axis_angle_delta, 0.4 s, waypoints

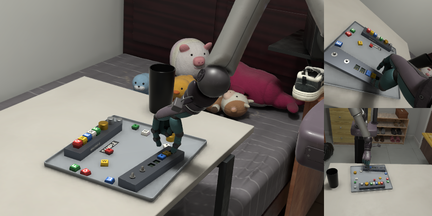R 494 89 57, 0 0 -100, 100 -7 0, 19, tips 15 24 124, 14 73 125, 7 44 74, -10 40 66, -21 39 60. Base. Camera -109 1058 675, 49 -77 -41, -83 -56 5

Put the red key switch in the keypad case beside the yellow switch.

position: 8.3 3.1 0.9; rotation: -0.01 0.00 -1.00 12.4; gripper: 1.8; thumb: 0.0 -0.1 0.0; index: 0.0 -0.2 0.0; middle: 0.0 0.0 0.0; ring: 0.0 0.0 0.0; little: 0.0 0.0 0.0
base: -0.1 0.0 0.0
